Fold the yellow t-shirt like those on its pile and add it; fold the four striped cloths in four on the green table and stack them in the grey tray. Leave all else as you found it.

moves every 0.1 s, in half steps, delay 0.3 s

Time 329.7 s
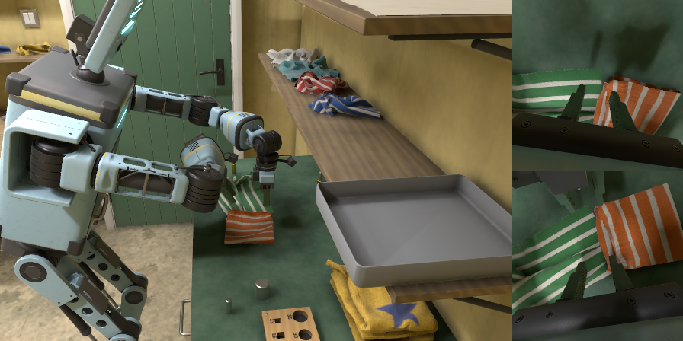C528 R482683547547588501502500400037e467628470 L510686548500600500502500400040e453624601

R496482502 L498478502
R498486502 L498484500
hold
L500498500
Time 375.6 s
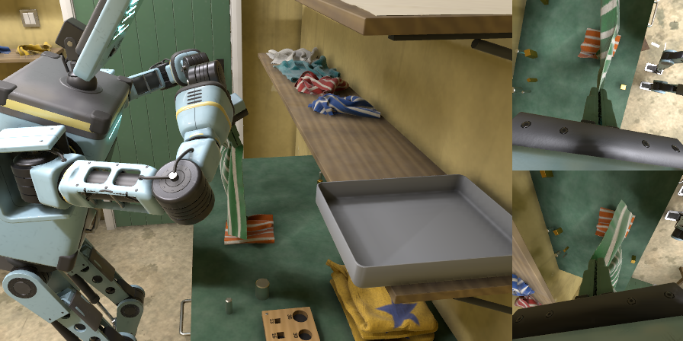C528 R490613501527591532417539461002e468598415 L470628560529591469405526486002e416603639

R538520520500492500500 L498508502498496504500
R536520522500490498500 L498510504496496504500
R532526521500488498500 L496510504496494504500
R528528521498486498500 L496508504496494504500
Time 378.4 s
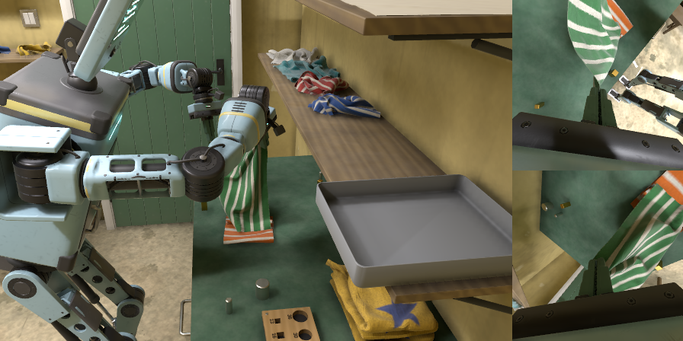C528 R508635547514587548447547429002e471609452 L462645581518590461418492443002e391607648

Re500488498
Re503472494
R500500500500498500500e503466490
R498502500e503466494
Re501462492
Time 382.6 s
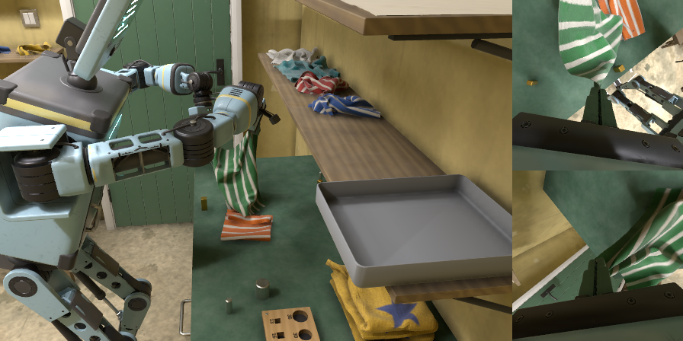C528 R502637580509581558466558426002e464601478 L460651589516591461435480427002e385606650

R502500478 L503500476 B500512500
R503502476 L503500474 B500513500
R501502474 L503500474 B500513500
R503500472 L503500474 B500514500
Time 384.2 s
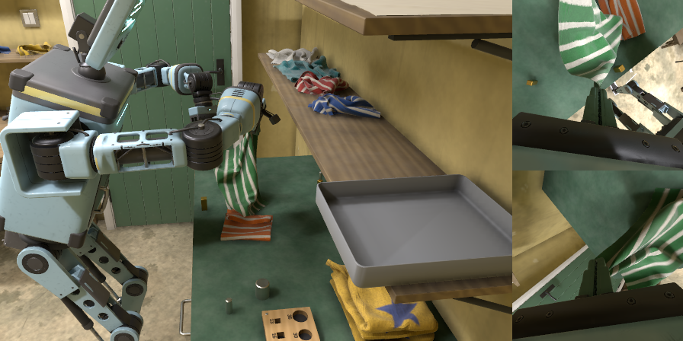C528 R502637580509581558466557425002e469602477 L460651589516591461435480427002e402610669

R503500474 L501500474 B500513500
R503500474 L501500474 B500512500
R502500478 L502500478 B500511500
R502500480 L502500482 B500510500
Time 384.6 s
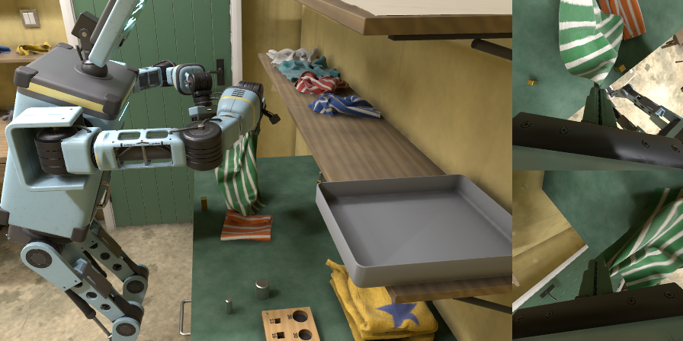C528 R502637580509581558466557425002e469603477 L460651590516591461435480427002e407612673

R502500484 L502500482 B500509500
R501500486 L502498484 B500508500
R501500486 L501498488 B500506500
R501500490 L501500492 B500504500
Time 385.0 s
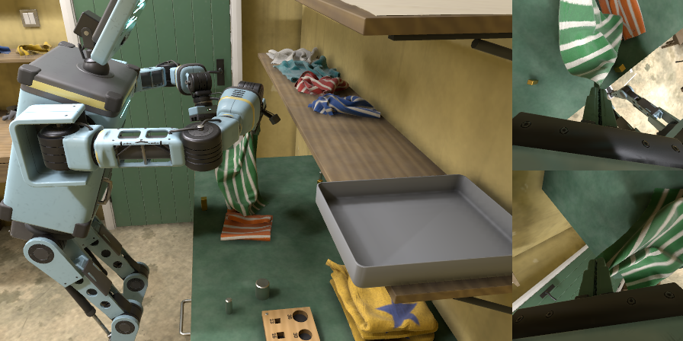C528 R502637580509581558466557425002e468603477 L459651590516591461435480427002e411612676

R501500494 L501500494 B500503500
R500500496 L500500496
hold
hold
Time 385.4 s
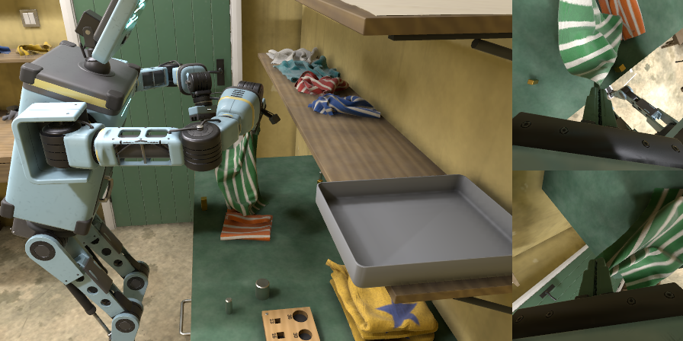C528 R502637580509581558466557425002e468603478 L459651590516591461435480427002e413613677

R499502506 L500502500
R498504516500498498500 L500504502500498502500
R499508526498496496500 L499506506500496502500
R499512532499496494500 L497508506498496502500
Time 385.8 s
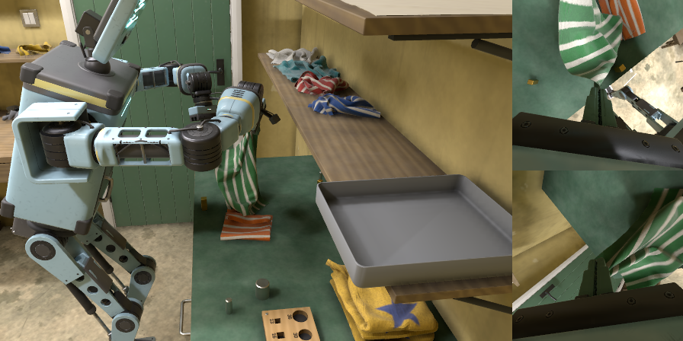C528 R502637580509581558466557425002e468604478 L459651590516591461435480427002e414613678

R500518538501496494500 L497510508498494502500
R499522544501494494500 L499512508500494504500
R503528545499494492500 L499514508500494504500
R506532541499494490500 L499514506498492504500
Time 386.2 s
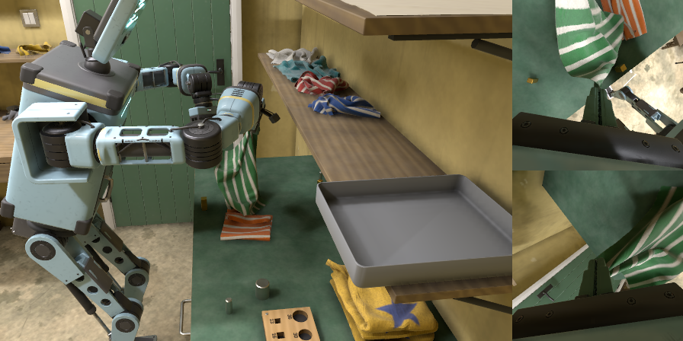C528 R501639585510581558469557424002e468604482 L459652590516591461437479425002e413613678

R507538533499494490500 L499514506498492504500
R509542525499494492500 L502512504498494504500
R512546521501494492500 L504510504500494502500
R514546520501496492500 L506510505500494502500
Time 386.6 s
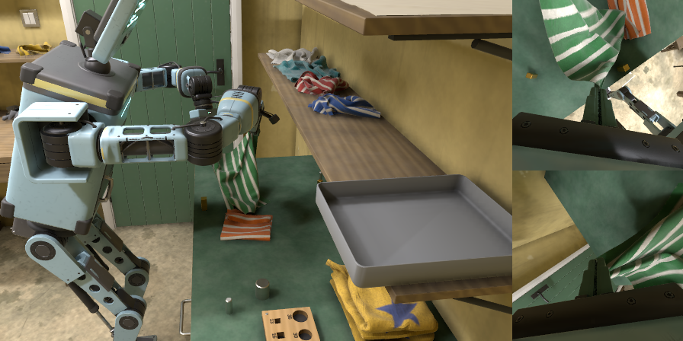C528 R502645595512581558475559423002e467607491 L459655592515591461441476422002e411614679

R514548516501496492500 L506510503500496502500
R515548514501496494500 L506508503500496502500
R515550512501496494500 L508508503500496502500
R515548510501496492500 L508508503498496502500
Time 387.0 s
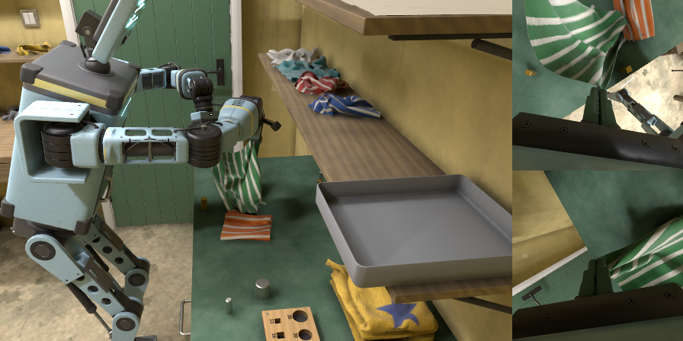C528 R504655600514580558482560422002e466612497 L460658593515591461445475420002e410615679

R515548508501496492500 L506510503498496502500
R515548506501496494500 L506510503
R514550505500494496500 L508508503500498500500
R514550505500496496500 L508508503
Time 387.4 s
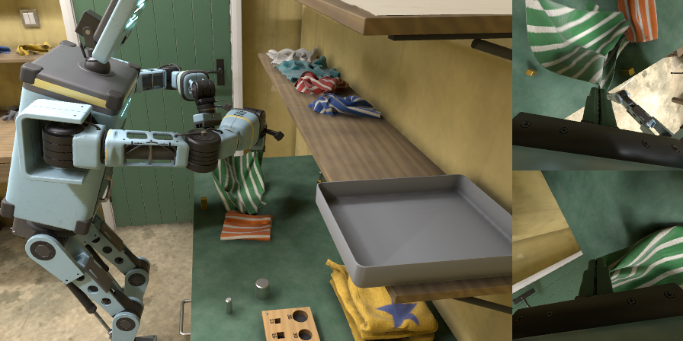C528 R508666602516579559487561422002e464618501 L461660593515591461448473419002e410616679

R516548504501496494500 L508510501
R514550503501496494500 L508510501
R514550503502496496500 L508508503
R514548503502496496500 L506508503
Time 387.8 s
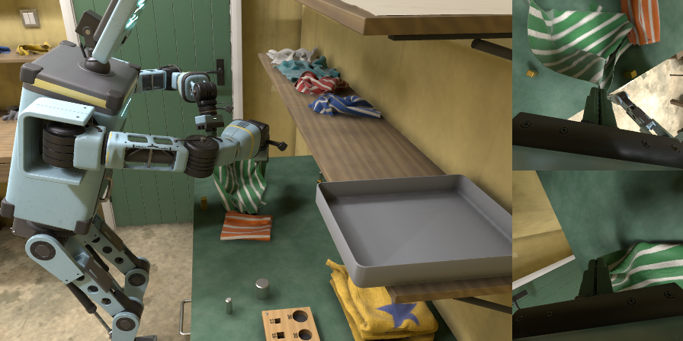C528 R511677603517578560492561421002e462624505 L463662594515591460449473418002e410617679

R512542501500496496500 L506508503
R510536501500498496500 L506506501
R508526503 L504504500
R506518501500498498500 L502504500
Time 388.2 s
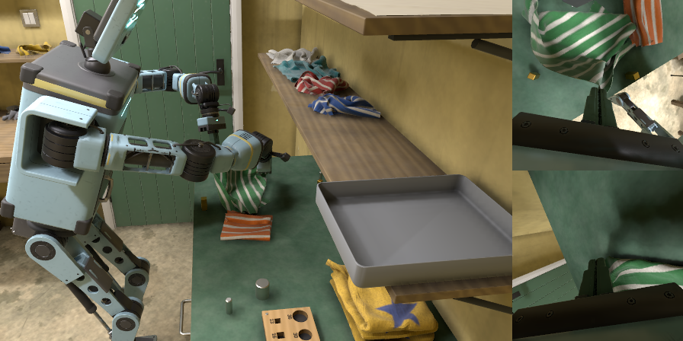C528 R514688604517577561497563422002e458630511 L464664595515591460449473418002e410618678

R504508500
hold
R500500500
hold
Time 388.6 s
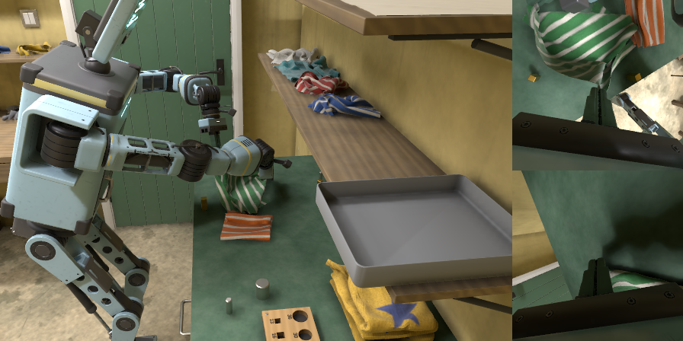C528 R515694604518577562499563422002e454632516 L465665595515591460449473418002e411619678

hold
hold
R500500500500500500510
hold
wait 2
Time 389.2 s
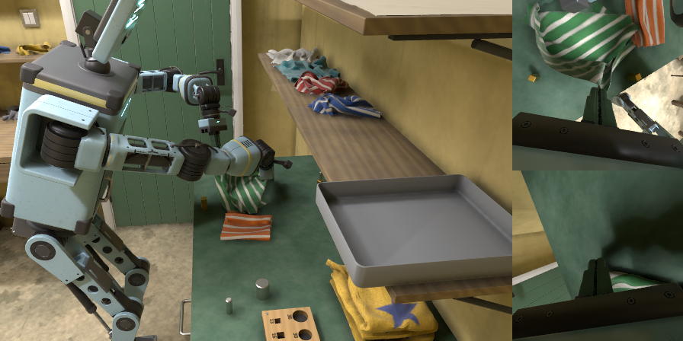C528 R516694604517577562500563422002e454632517 L465665595515591460449473418002e411619678

R500500500500500500514
hold
hold
hold
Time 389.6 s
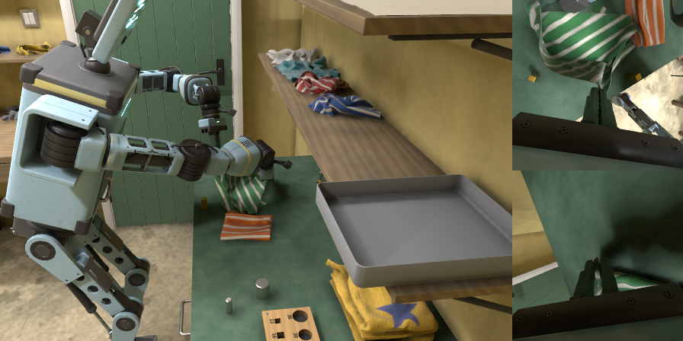C528 R516694604517577562500563422019e454632517 L465665595515591460449473418002e411619678

hold
hold
hold
hold
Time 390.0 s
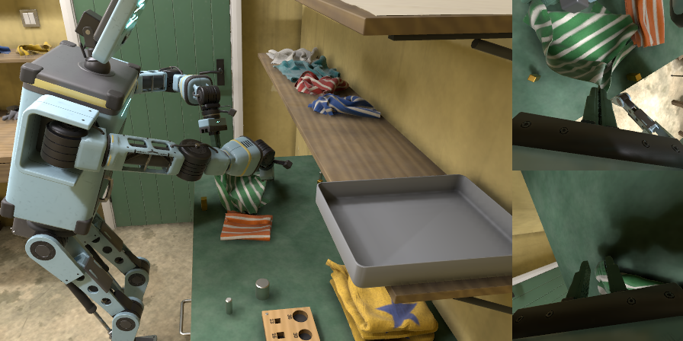C528 R516694604518577562500563422026e454632517 L465665595515591460449473418002e411619678

R500488498500500500503
R498474496500500500506
R499464492500496498500
R497460486499490494504
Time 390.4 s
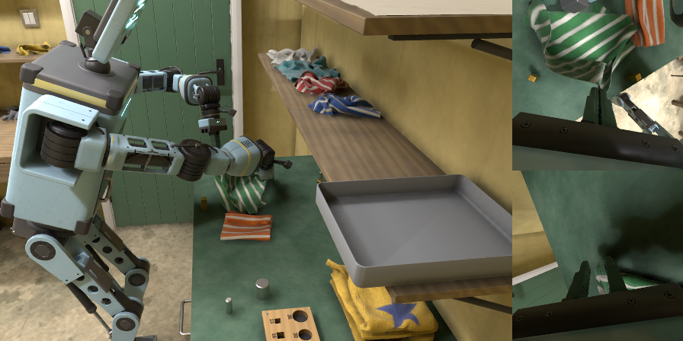C528 R515694604517577562499563422026e454632517 L465665595515591460449473418002e411619678

R495458475497482490500
R492458463495476485505
R489464453496474483500
R486470446496472481504
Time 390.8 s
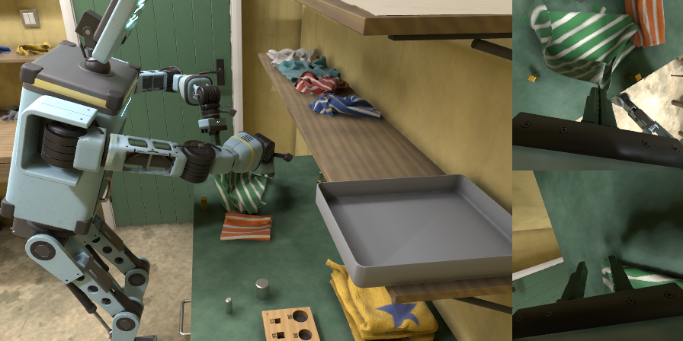C528 R515686602517576562506562422036e458630510 L465665595515591460449473418002e411619678

R484480442496472481500
R486486440496472483504
R486494440498472484500
R486498442500474482504
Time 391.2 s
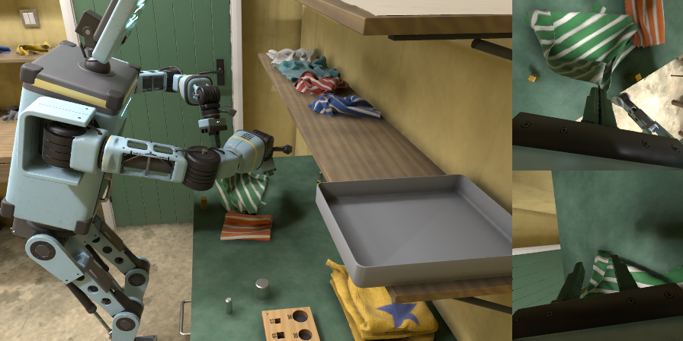C528 R513678591515576563530557423045e464627494 L465665595515591460449473418002e411619678

R486502438500474482500
R487500436500474482504
R485500434500474482500
R485502432500472482504
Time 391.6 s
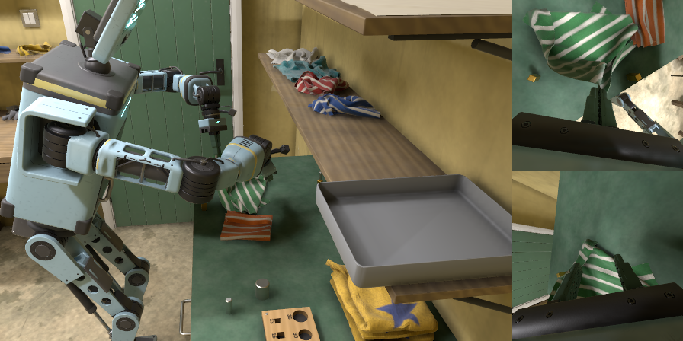C528 R510677578513575564552550431053e465627478 L465665595515591460449473418002e411619678

R485504430500472482500
R485502430500474482504
R485502430500474480500
R485504430500474480504e476498437
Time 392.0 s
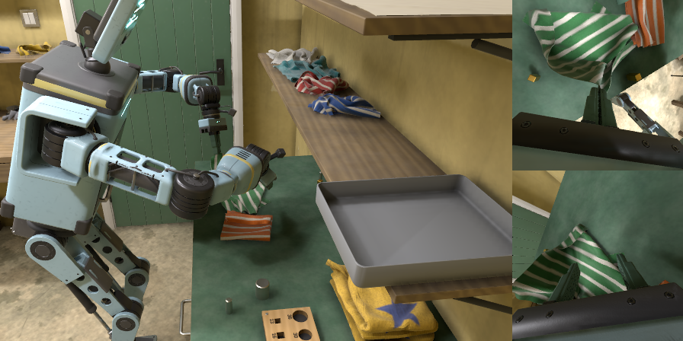C528 R507677563510574567572541444061e462628463 L465665595515591460449473418002e411619678

R485504432500474482500
R485504434500472482500
R485508436500474480500
R484516440500474480500
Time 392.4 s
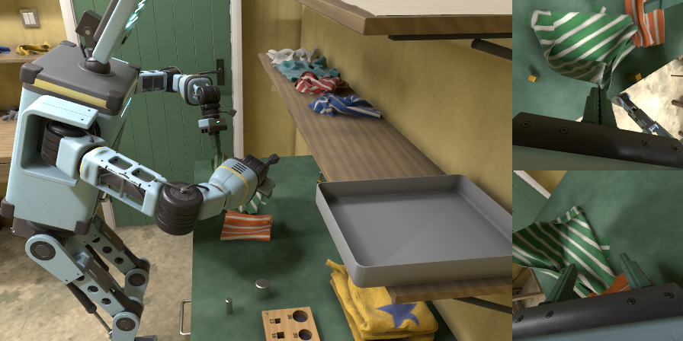C528 R503678548508573568587529460069e457629448 L465665595515591460449473418002e411619678

R486526442500474480500
R486536444500476480503
R487538452500478482500
R488534461499482486500
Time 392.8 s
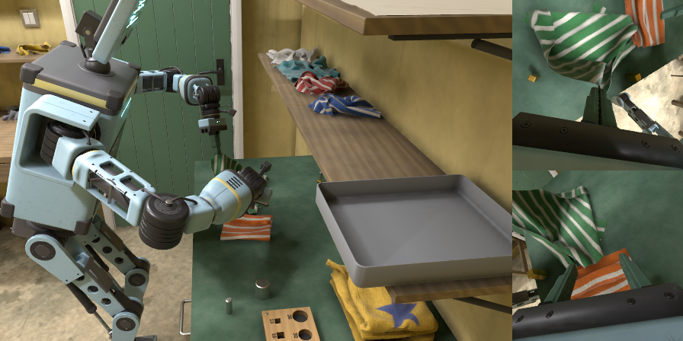C528 R500680534504571570596515479069e451630437 L465665595515591460449473418002e411619678

R491528471499488488500
R494518479501492492500
R497510490500494496500
hold
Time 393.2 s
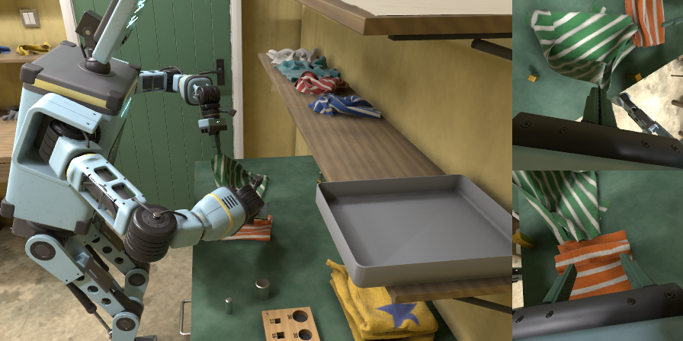C528 R497688524503571570600503493072e444633430 L465665595515591460449473418002e411619678

hold
hold
R500504500
R500508500500502500500
R498512502
